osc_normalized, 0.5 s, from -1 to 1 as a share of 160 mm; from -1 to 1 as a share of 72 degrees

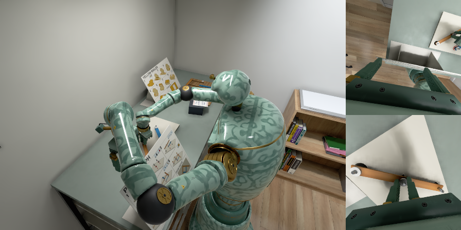R 576 26 53, 11 -3 -99, 95 -28 11, 20. L 417 343 345, 0 0 -100, 0 -100 0, 110. Base. Camera 61 700 937, 33 -71 -63, -90 -43 1

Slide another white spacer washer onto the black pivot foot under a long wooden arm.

[0.012, -0.002, -0.036, 0.022, 0.083, 0.000, 0.37, 0.000, 0.000, 0.000, 0.000, 0.000, 0.000, -1.00, 0.000, 0.000, 0.000]
